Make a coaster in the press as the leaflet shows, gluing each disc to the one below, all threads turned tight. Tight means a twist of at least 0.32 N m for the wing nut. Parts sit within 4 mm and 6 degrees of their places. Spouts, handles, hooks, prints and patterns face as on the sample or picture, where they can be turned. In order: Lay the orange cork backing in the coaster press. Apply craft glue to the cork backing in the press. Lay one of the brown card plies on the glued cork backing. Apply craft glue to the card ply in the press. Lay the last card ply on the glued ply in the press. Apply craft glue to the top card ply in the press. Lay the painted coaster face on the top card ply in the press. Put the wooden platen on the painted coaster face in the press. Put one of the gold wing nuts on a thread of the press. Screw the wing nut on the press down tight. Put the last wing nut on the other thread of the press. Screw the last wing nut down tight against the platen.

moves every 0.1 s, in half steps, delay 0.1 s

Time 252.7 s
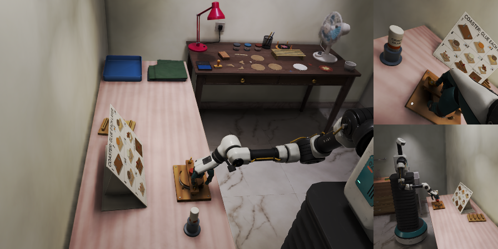C538 R536756476500600500401500488025t515521624i514578626m507544574r490540566l479539560e640701474

R506496495i501493499
R500490500i501492499
R494480499i501492499
R469466487
R450458472500498500500i501496500
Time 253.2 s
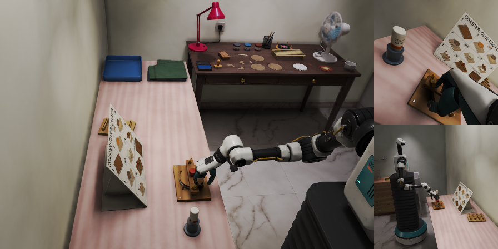C538 R537754476500600500401500488022t515521624i515572625m507544574r490540566l479539560e641700476

R450464472500484500500i500499500
R467478481500466500500i500502500
R485490493500440500500i500503500
R496496498500418502500
R500496498500406502500
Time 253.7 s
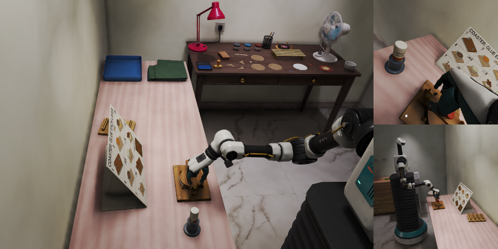C538 R529748471501600500406501467021t515521625i515571625m507544574r490540566l479539560e630700474

R500496496500402502500
R498494496500400502500
R499496494500406502500
R501494494500436500500
R502496496
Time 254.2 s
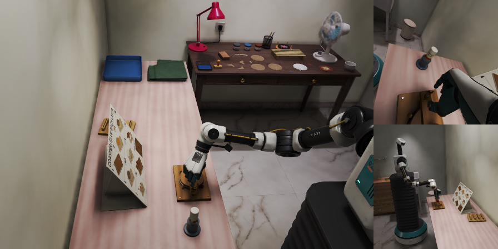C538 R529748471500600500458500409021t515522625i515572625m507544574r490540566l479539560e613695475

hold
hold
hold
hold
R500498498500498500500t500506500i499496500
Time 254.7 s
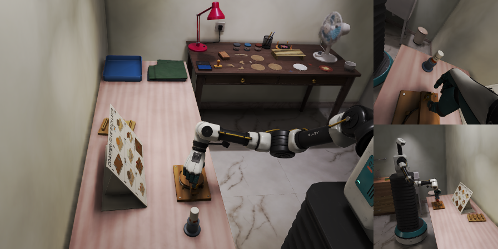C538 R529748471500600500469500405021t515522625i515572625m507544574r490540566l479539560e609694473

R500500498500494500500i500491500
R502502498500492500500i500494501
R502504498500490500500t500505500i500496500
R502504498502490500500t500504499i500497499
R502504498502490500500t501514496i502486496m500500498r500500498l500501498
